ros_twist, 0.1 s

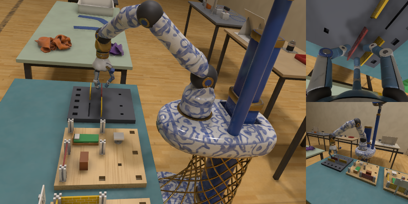R 471 -256 58, 0 1 -100, 100 0 0, 36, tips 0 -26 146, 23 12 147, -23 13 146. Base. Camera 497 920 692, -22 -83 -51, -98 17 15

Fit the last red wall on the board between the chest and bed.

twist: {linear: {x: 0.000, y: 0.000, z: 0.000}, angular: {x: 0.00, y: 0.00, z: 0.00}}
gripper: {position: 0.036}
thumb: {thumb_x: 0.000, thumb_y: 0.000, thumb_z: 0.000}
index: {index_x: -0.013, index_y: 0.001, index_z: 0.000}
middle: {middle_x: 0.000, middle_y: 0.000, middle_z: 0.000}
cmd_vel: {linear: {x: 0.000, y: 0.000}, angular: {z: 0.00}}
